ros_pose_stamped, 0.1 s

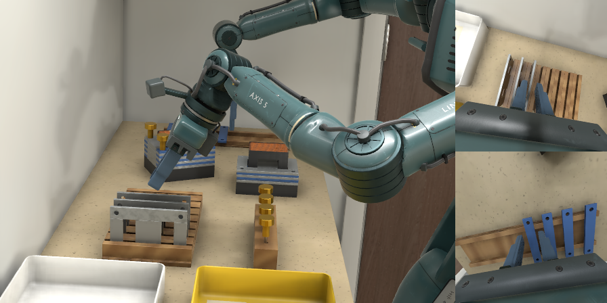R 399 -553 48, 0 0 -100, 98 -18 0, 30. L 579 -26 116, 49 -9 -87, -17 -99 0, 17. Base. Camera 646 1118 553, -15 -94 -32, -99 14 5
right_pose: {position: {x: 0.3986, y: -0.5526, z: 0.0480}, orientation: {x: 0.767, y: 0.642, z: -0.002, w: 0.001}}
right_gripper: {position: 0.0297}
left_pose: {position: {x: 0.5790, y: -0.0263, z: 0.1162}, orientation: {x: 0.963, y: -0.082, z: 0.256, w: 0.024}}
left_gripper: {position: 0.0169}
base: {forward: 0.0000, left: 0.0000, turn_left: 0.000}

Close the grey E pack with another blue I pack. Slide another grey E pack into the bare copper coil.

right_pose: {position: {x: 0.3993, y: -0.5485, z: 0.0460}, orientation: {x: 0.767, y: 0.642, z: -0.003, w: 0.003}}
left_pose: {position: {x: 0.5790, y: -0.0263, z: 0.1092}, orientation: {x: 0.963, y: -0.082, z: 0.256, w: 0.024}}
base: {forward: 0.0001, left: 0.0000, turn_left: 0.000}
